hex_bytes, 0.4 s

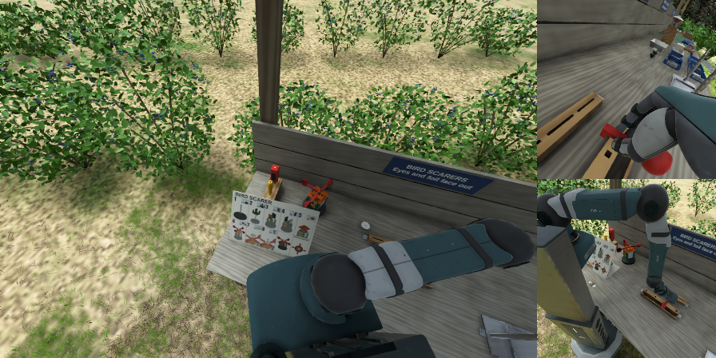R 685 946 214, 7 94 33, 97 1 -23, 7, tips 15 34 124, 21 57 125, 4 56 125. Base. Camera 1051, 0 80 60, 100 0 0

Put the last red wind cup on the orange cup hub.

A9C3D2706899806636FFF800800800800800800800800800800800800
